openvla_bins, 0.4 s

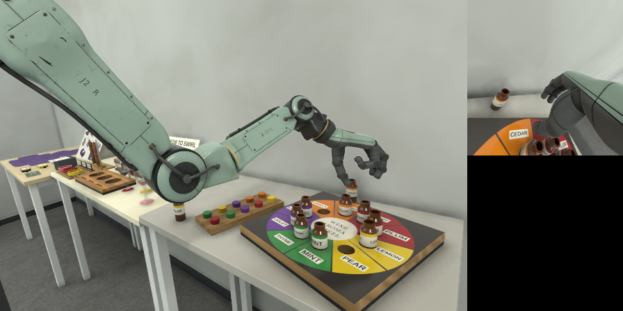R 351 56 711, 34 91 23, 94 -34 -6, 59, tips 19 17 149, 31 95 150, 8 95 150, -13 48 79. Base. Camera 384, -8 -97 -24

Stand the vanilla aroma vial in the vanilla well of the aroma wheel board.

142 113 193 129 142 118 130 128 128 128 128 128 128 128 128 128 128 128 128 128 128 128
